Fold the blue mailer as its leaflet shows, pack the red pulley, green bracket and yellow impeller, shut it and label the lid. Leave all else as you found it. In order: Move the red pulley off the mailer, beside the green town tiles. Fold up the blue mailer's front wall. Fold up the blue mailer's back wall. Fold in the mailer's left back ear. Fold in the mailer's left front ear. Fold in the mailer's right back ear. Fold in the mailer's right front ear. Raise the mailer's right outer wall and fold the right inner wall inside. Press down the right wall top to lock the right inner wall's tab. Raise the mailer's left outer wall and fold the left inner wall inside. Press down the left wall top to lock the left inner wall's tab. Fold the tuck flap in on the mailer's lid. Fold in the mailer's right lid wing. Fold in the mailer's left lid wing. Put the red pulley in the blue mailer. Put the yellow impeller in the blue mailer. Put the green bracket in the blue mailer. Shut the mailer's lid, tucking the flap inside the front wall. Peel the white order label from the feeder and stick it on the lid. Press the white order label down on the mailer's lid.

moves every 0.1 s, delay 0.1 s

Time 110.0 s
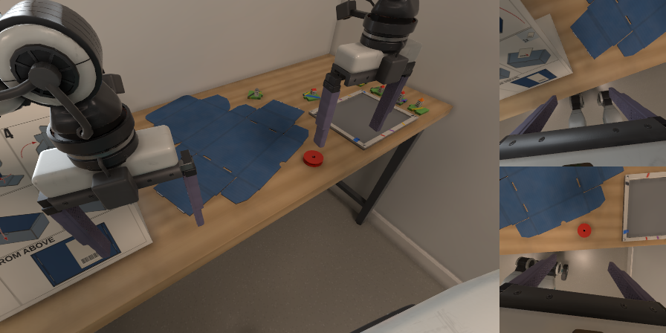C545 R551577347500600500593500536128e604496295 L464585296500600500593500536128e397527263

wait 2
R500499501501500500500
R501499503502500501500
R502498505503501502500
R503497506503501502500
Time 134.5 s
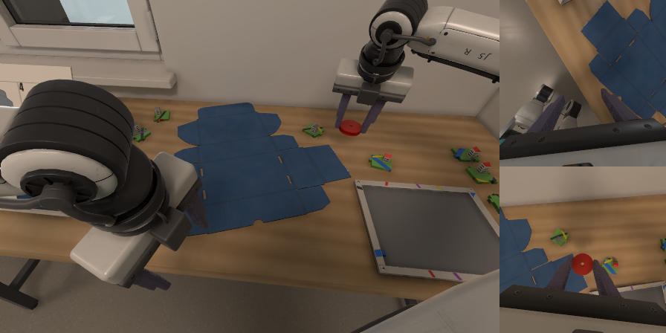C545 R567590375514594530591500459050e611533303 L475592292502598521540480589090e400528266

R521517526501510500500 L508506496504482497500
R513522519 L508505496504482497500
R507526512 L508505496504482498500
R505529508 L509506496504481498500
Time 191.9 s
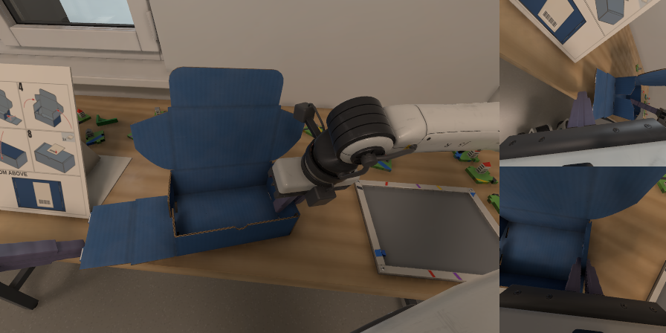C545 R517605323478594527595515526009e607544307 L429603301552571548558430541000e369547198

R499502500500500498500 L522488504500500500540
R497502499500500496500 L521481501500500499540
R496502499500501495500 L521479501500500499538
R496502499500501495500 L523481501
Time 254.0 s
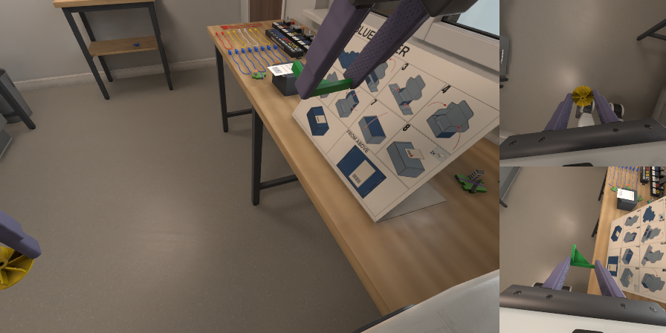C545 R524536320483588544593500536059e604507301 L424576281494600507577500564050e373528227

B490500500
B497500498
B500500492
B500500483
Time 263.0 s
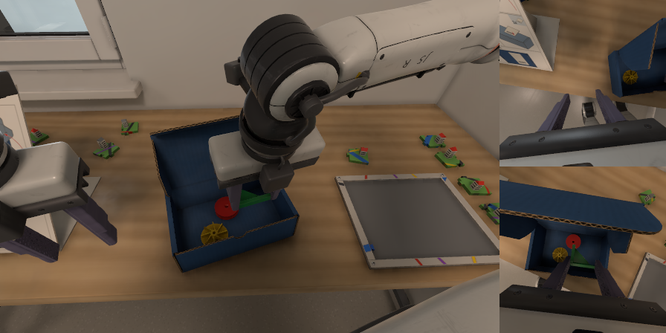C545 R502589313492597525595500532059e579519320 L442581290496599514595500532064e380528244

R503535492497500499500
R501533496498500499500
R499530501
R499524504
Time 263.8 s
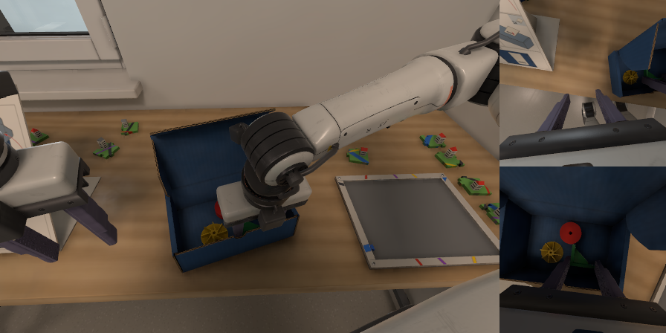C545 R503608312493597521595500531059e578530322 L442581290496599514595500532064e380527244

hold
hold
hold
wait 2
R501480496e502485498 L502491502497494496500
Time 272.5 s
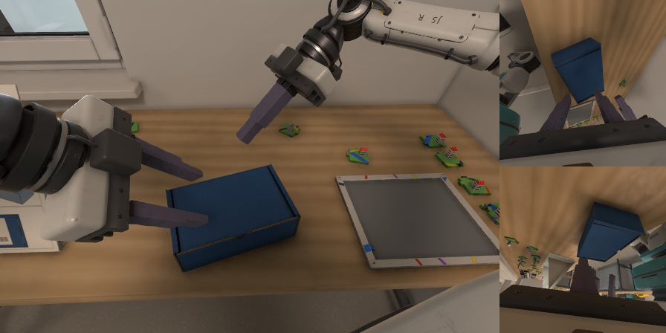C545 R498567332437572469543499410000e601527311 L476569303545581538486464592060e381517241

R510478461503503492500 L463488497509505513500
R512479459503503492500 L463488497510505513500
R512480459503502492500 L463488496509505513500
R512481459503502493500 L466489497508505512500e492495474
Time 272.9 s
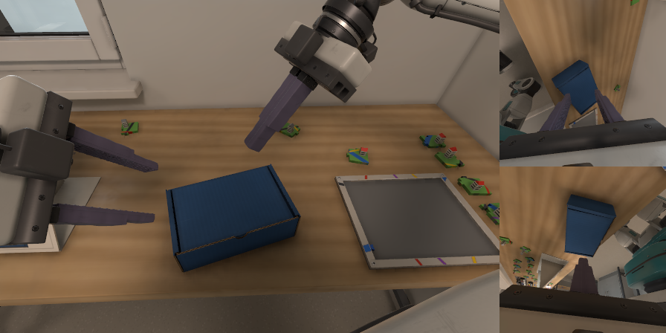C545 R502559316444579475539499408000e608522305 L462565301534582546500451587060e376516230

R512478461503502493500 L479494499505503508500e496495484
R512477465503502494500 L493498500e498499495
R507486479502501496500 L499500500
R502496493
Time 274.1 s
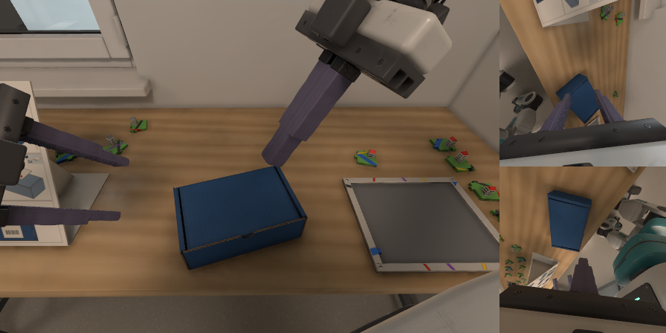C545 R507551302450585481537500407000e610517301 L456563301529582549506447585060e375515226

R499500500 B501500541
B502500548
B502500555
L499500500 B502500561
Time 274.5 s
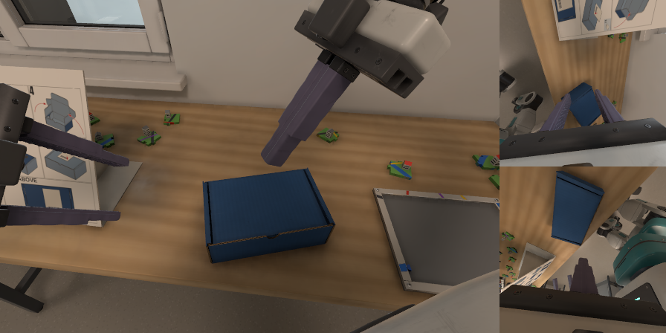C545 R507551302451585481537500407000e610517301 L456563301529582549505447585060e375515226

L499500499 B502500566
B502500570
R499500500 B502500573
B502501577
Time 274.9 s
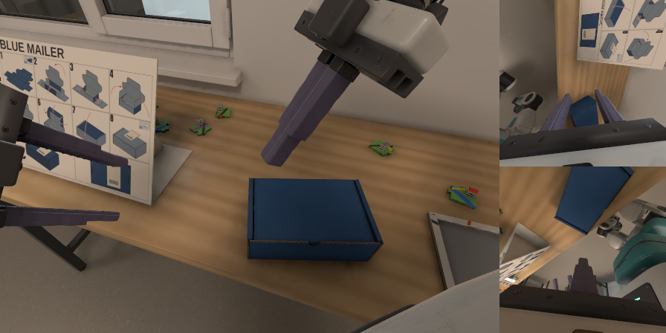C545 R507551302451585481537500407000e610517301 L456563301529582549505447585060e375515225

B502501580
B502500582
B503500582
B503500583
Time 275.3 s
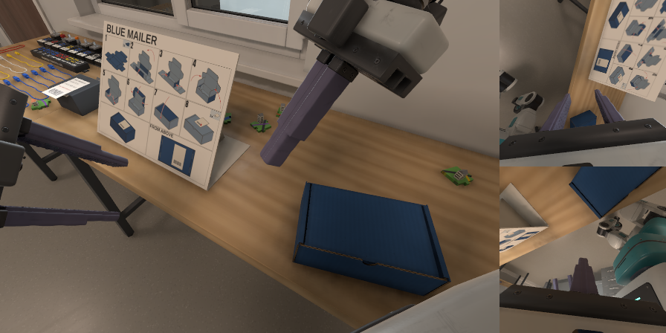C545 R506551302451585481537500407000e610517301 L456563301529582549505447585060e375515225

B502500582
B502500581
B502500579
B503500577
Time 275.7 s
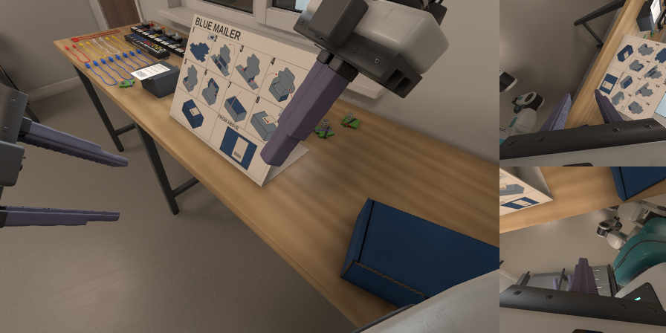C545 R507551302451585481537500407000e610517301 L456563301529582549505447585060e375515225

B503500573
B502500568
B501500563
B502500558
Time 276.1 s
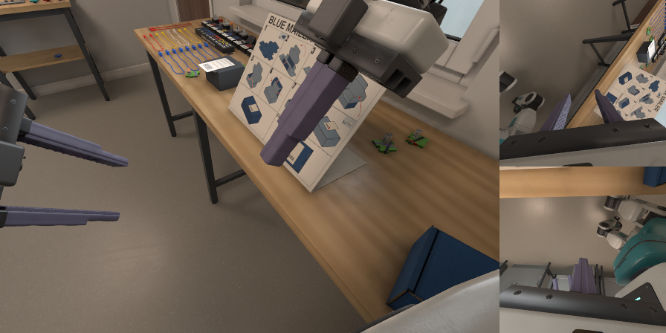C545 R507551302451585481537500407000e610517301 L456563301529582549505447585060e375515225

B502500553
B502500546
R501500500 B501501539
L501500500 B501501532
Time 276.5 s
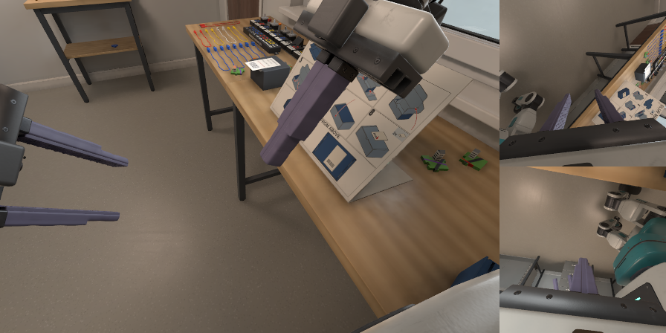C545 R507551302451585481537500407000e610517301 L456563301529582549505447585060e375515225

B500500525
B500499517
R501500500 L501500501 B500500509
B503500502
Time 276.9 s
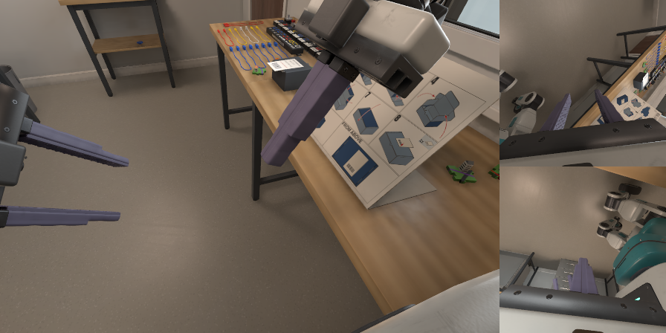C545 R507551302451585481537500407000e610517301 L456563301529582549506447585060e375515226

B510500499
B521500499
B532500500
B542500501
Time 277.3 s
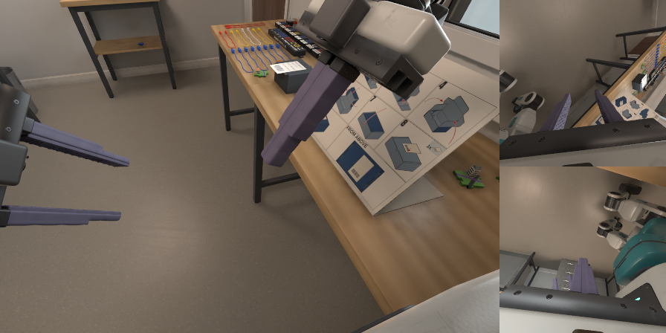C545 R507551302450585481536500407000e610517301 L456563301529582549505447585060e375515226

R500500501 B550500501
B557500500
B562500500
B565500500
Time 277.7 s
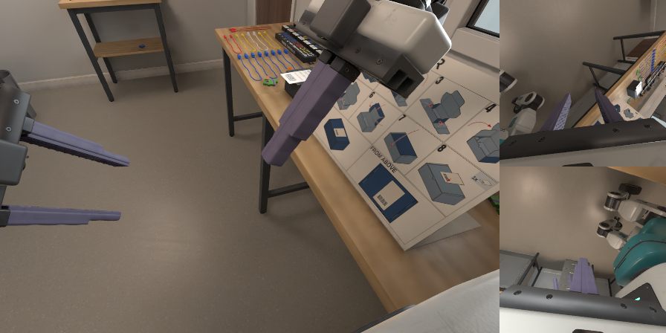C545 R507551302450585481536500407000e612517297 L456563301529582549505447585060e376515222

L500500500 B567500500
B566500500
B564500500
B560500500
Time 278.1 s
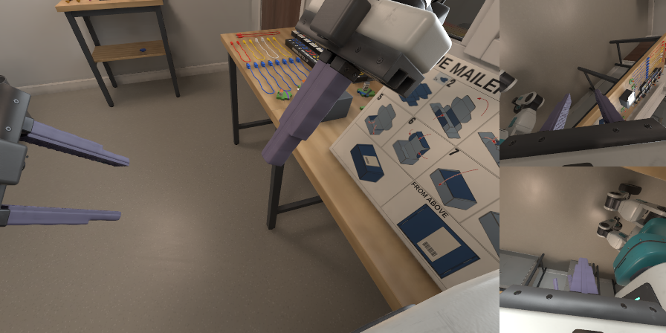C545 R507551302451585481537500407000e612517298 L456563301529582549505447585060e376515223

B554500500
B546500500
B538500500
B528500500
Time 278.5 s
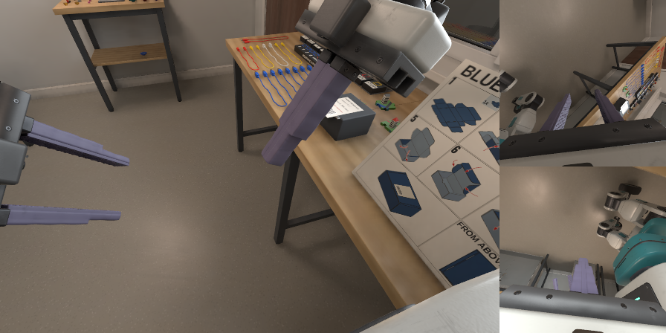C545 R507551302451585481537500407000e610517301 L456563301529582549505448585060e375515226

B517500500
B507500500
B502500495
B502500484
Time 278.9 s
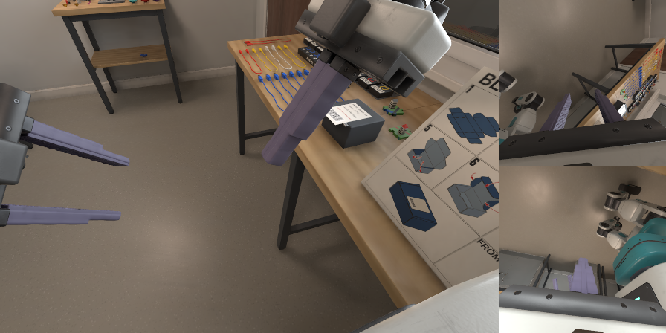C545 R507551302451585481537500407000e610517301 L456563301529582549505447585060e375515226

B504500472
B506500461
R501500500500501500500 L501500501 B508500451
B509500442
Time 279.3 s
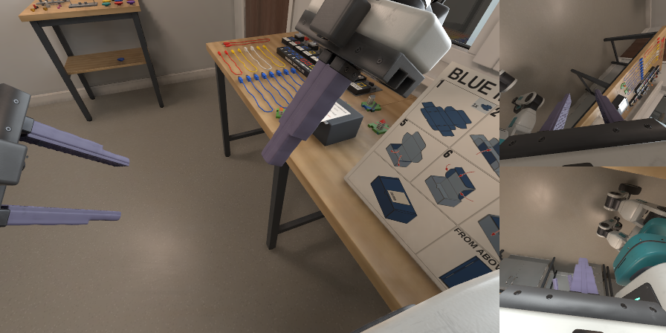C545 R507551302451585481536500407000e611517301 L456563301529582549505447585060e375515226

B510499435
B511499429
R501500500 L501500500 B511499425
B511499423
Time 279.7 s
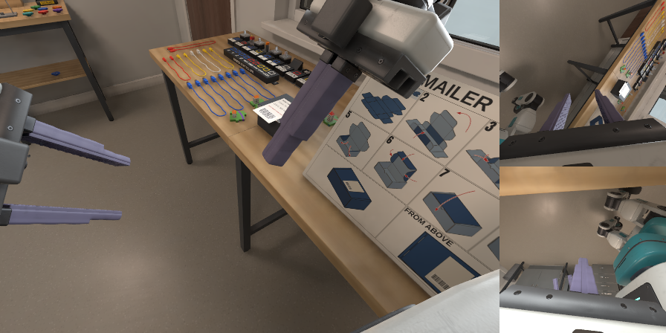C545 R507551302450585481536500407000e608517303 L457563301529582549506448585060e375515222

B511499422
B512500423
B511500426
B510499431
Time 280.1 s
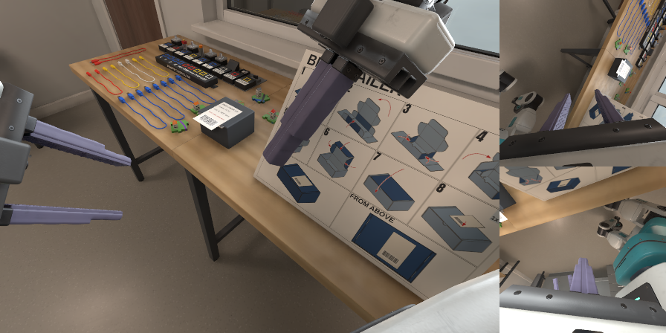C545 R507551302450585481536500407000e611517300 L457563301529582549506448585060e375515226

B509499437
B508499445
R499500500 L499500500 B507500455
L499500499 B506500465
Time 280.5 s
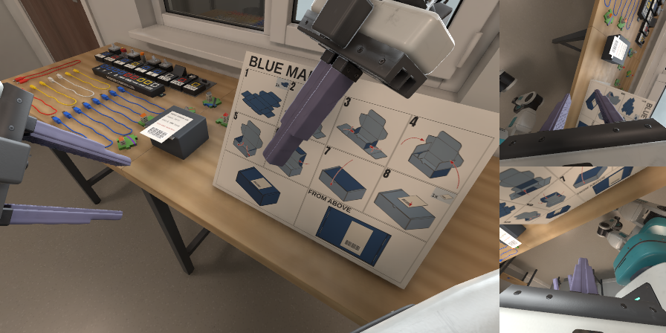C545 R507551302450585481536500407000e611517300 L457563301529582549506448585060e375515226

B504500475
R499500500 B502500487
L499500499
hold
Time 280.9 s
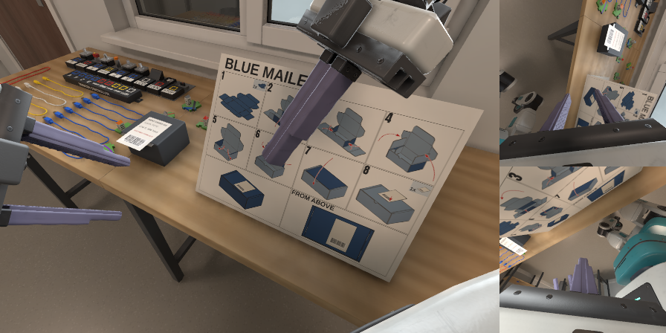C545 R507551302450585481536500407000e610517301 L456563301529582549505447585060e375515226

L500500500
hold
hold
hold
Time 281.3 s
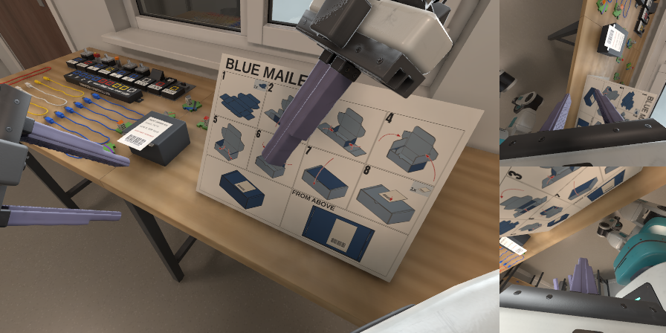C545 R507551302450585481536500407000e610517301 L456563301529582549505447585060e375515226

L489495515504504499500
L479492530509507498500
L473496536511508497500
L473502537511509497500
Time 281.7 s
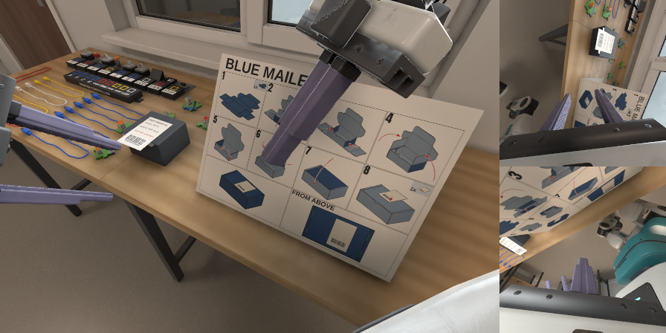C545 R507551302450585481536500407000e611517301 L448561313537575555512437577060e372521222

L472505537511509497500
L472506537511509497500e497517497
L473507536511509498500
L473509536511508498500
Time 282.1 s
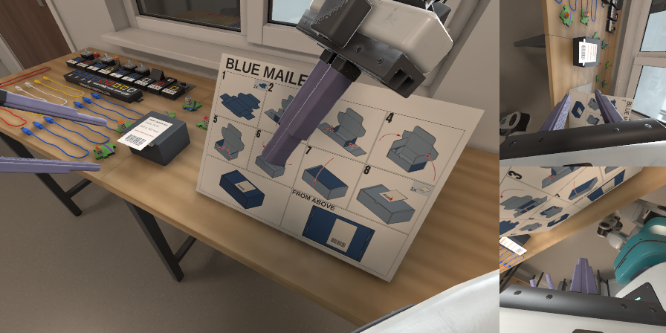C545 R507550302450585481536500407000e610517301 L437563328547565560518427566060e371529221

L474511535511508497500
L475514534511509497500
L478519531511509498500
L481523526511508498500
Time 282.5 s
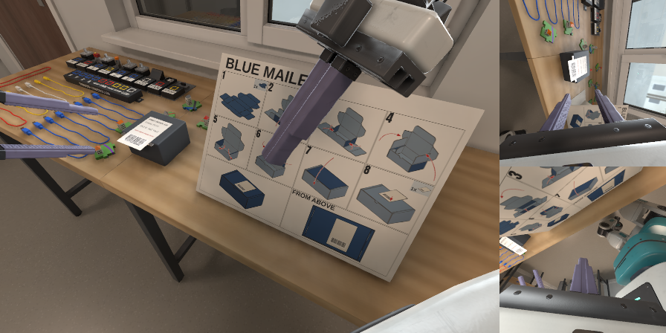C545 R507550302450585481536500407000e610517301 L427570342558553562522417551060e372540227

L489516514507504499500
L496506504503501500500
hold
hold
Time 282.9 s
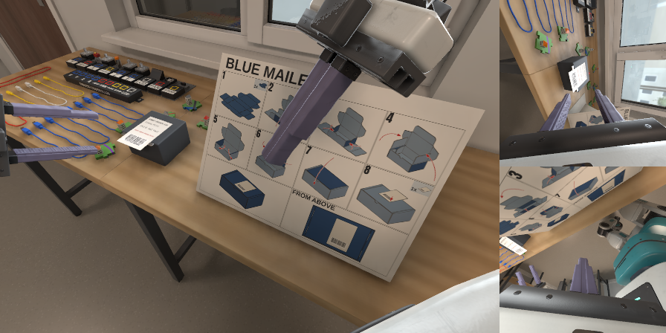C545 R507550302450585481536500407000e610517301 L424574346561548563522413544060e373545229

L502512505503500499476
L504524510505500498500
L505530512506501497500
L505528512507501497500
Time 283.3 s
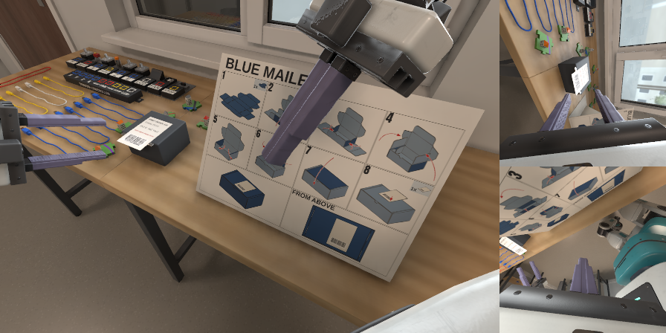C545 R507550302450585481536500407000e610517301 L425584350564541565520409538056e375552231

L506524512506500497500
L506519513504499498500
L507512515
L508508516
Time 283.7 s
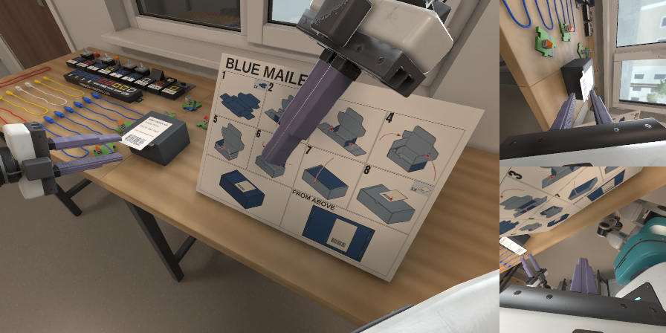C545 R507550302450585481536500407000e610517301 L428591355564536568517407533036e379560235

L508506516500500500500e509501517
L508506515500500500464e509501515
L505501509e505499509
L501496503
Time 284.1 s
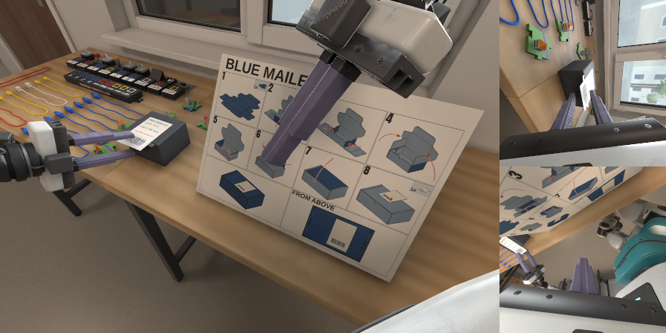C545 R507551302450585481536500407000e610517301 L431593361565536567517407533036e382561241

L499492500
L500493500
hold
L500502499
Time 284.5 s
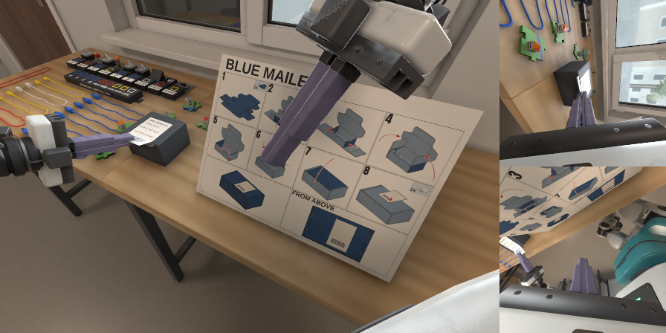C545 R507551302450585481536500407000e610517301 L431590361564536568517407533000e382560241

hold
hold
L498489497
L496476495
L494465493
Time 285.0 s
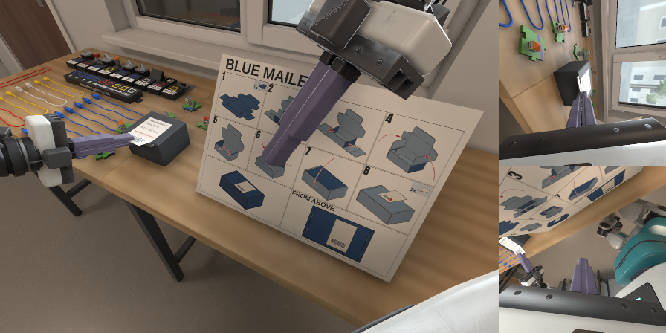C545 R507551302450585481536500407000e611517300 L431587360564536568517407533000e380557239

L495461494
L495456494499500500500
L496453492497498500500
L503460480493494501500e487461483
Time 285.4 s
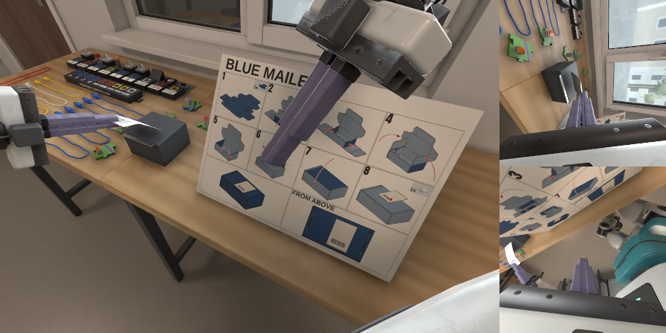C545 R507551302450585481536500407000e611517301 L428570358564537568517408534000e377548237

L511471468489490502500e485456474
L516481459487488502500
L520489456487488502500
L522495454486488502500
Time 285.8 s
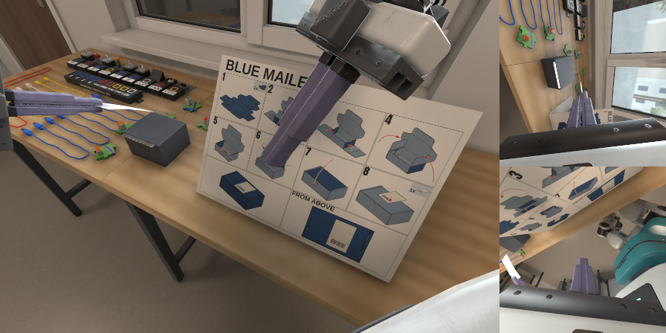C545 R507551302450585481536500407000e611517301 L433559343552550570514415551000e371530225

L523496454485488502500
L523497454485488502500e502475489
L524499454486488502500e505474494
L524499453486488502500
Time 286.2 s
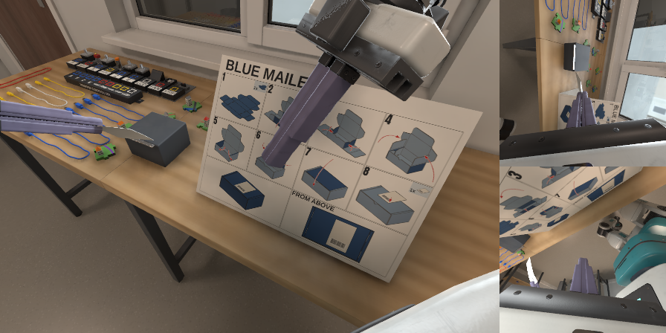C545 R507551302450585481536500407000e610517301 L443556323537565566505427569000e372518219

L524499452485488502500
L523500452485488502500
L522500456487489502500e513472509
L514500472491493501500e510480506
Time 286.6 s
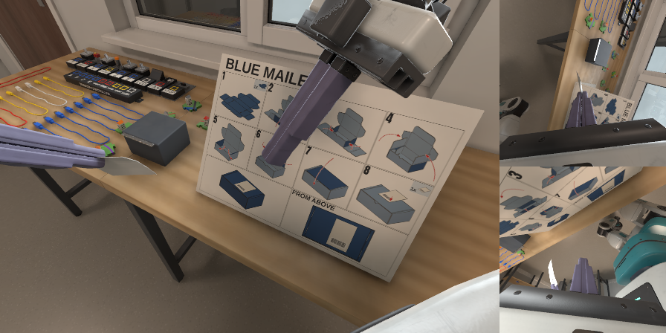C545 R507551302450585481536500407000e610517301 L453556300521580556493444582000e376507221

L506500490
hold
hold
hold
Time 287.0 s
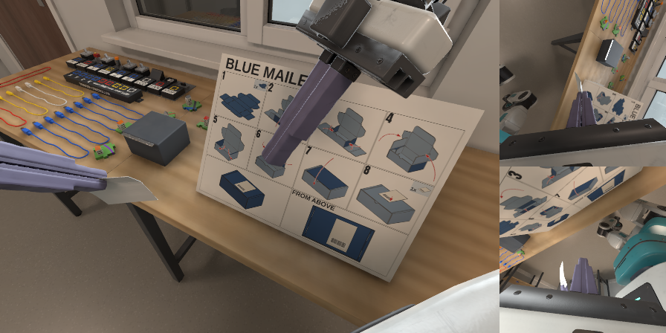C545 R507551302450585481536500407000e610517301 L455556298520582554491447584000e378505222

hold
B499500503
B498500512
B495500525
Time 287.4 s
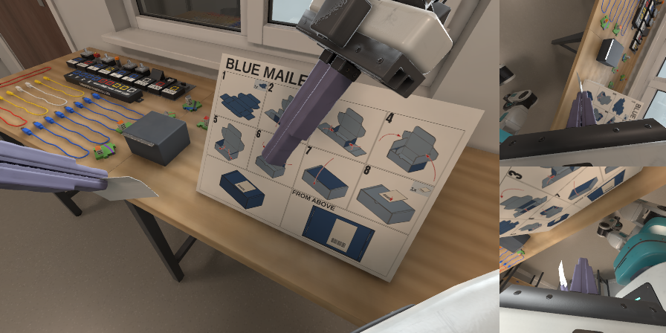C545 R507551302450585481536500407000e610517301 L455556298520582554491447584000e377505221

B492500539
R499500499 L499500499 B490500550
B488499559
R499500500 B487499567
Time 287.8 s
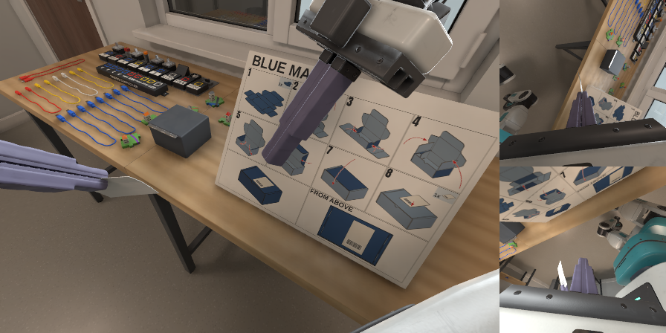C545 R507551302450585481536500407000e608517303 L455556298520582554491447584000e378505218

B486499572
B486499575
L500500499500499500500 B485499575
B486499572
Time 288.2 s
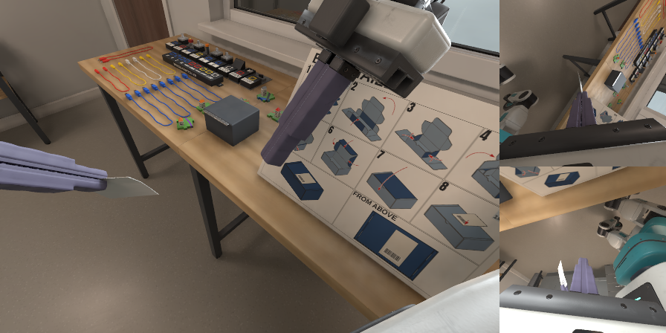C545 R507551302451585481536500407000e608517303 L455556298520582554491447584000e378505217

B487499567
L500500501 B489499560
B490499550
B492500539
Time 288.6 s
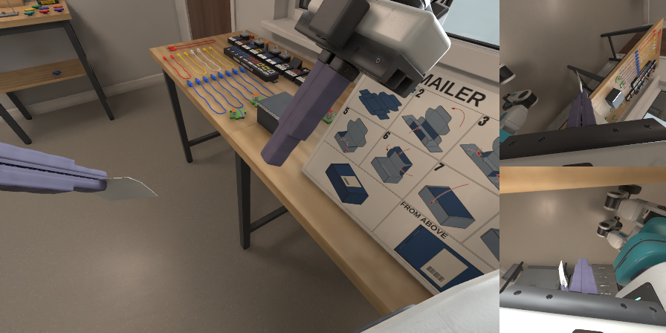C545 R507551302451585481536500407000e610517301 L455556298520582554490447584000e378505222

B495500527
B498500514
R501500501 L501500501500501500500 B496500504
B489500499
